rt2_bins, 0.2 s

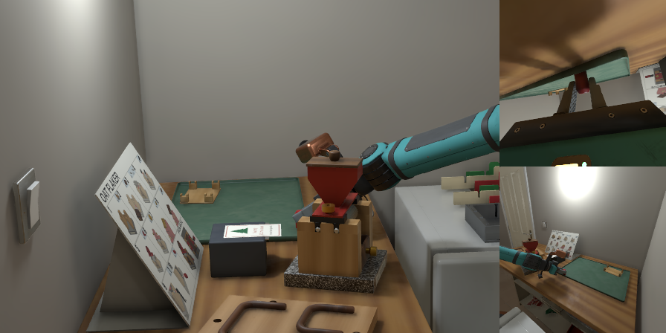R 538 -414 36, 77 -30 -56, 36 93 0, 23. Base. Camera 557 1390 616, 5 -97 -25, -100 -4 -5

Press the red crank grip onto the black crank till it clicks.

0 125 131 146 137 126 126 255 128 128 128
